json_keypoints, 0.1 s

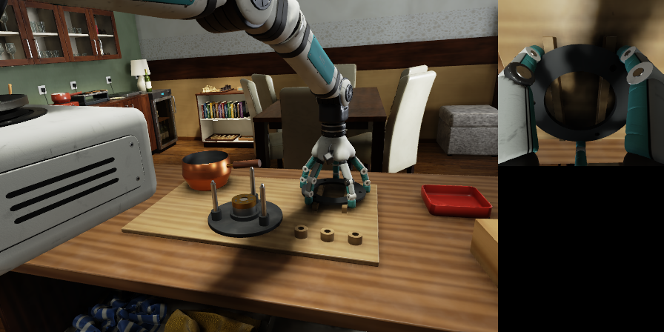R 775 -72 33, 0 0 -100, 68 74 0, 157, tips 0 -88 146, 82 -28 146, 51 69 147, -51 69 147, -82 -27 146. Base. Camera -24 -320 393, 80 50 -32, 51 -86 -7
{"arm": {"points": [775.0, -71.5, 152.8, 715.6, -136.7, 32.6, 835.2, -6.5, 32.9], "thumb": [0.0, -87.8, 146.2], "index": [82.4, -27.6, 146.3], "middle": [50.9, 69.0, 147.3], "ring": [-50.7, 69.2, 147.1], "little": [-82.3, -27.3, 146.0]}, "base": [0.0, 0.0, 0.000]}

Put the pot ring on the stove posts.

{"arm": {"points": [774.7, -71.0, 162.3, 720.3, -130.9, 42.3, 829.8, -11.7, 42.3], "thumb": [0.0, -60.5, 150.9], "index": [33.1, -10.6, 148.1], "middle": [21.3, 30.1, 149.8], "ring": [-21.4, 29.2, 149.6], "little": [-31.1, -10.2, 146.9]}, "base": [-0.2, 0.0, 0.000]}
